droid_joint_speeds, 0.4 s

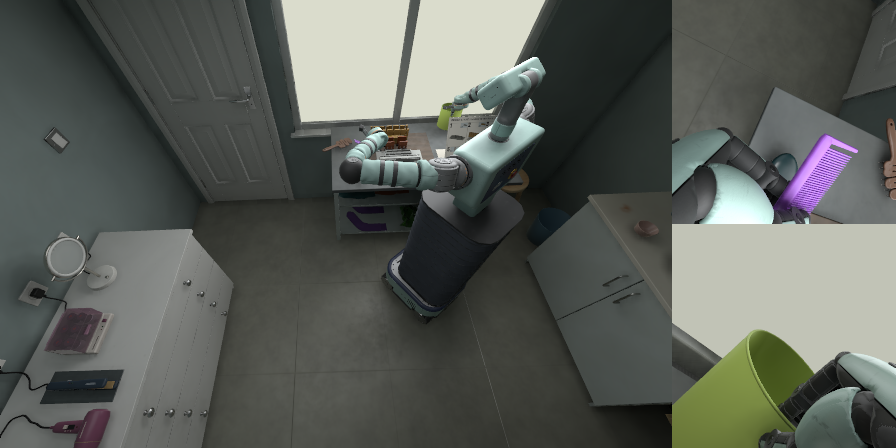R joints 74 70 -121 69 -147 43 -75, 515 -591 914, 9 -13 -99, 58 -80 16, 0, tips 12 33 104, 16 43 105, 5 43 106. L joints 74 67 -80 120 72 -65 -140, 506 150 1076, 66 -65 -38, -2 -52 85, 0, tips 13 -32 104, 18 -41 105, 3 -42 105. Torso joints 354. Base. Camera -287 919 1996, 46 -33 -82, -62 -78 -4

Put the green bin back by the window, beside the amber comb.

[-0.22, -0.20, 0.06, -0.29, 0.00, -0.13, 0.10, 1.00, 0.000, 0.000, 0.000, 0.000, 0.000, 0.000, 0.000, 0.000, 0.000, 0.00, 0.00, 0.00, 0.00, 0.00, 0.00, 0.00, 1.00, 0.000, 0.000, 0.000, 0.000, 0.000, 0.000, 0.000, 0.000, 0.000, -0.001, 0.000, 0.000, 0.000]
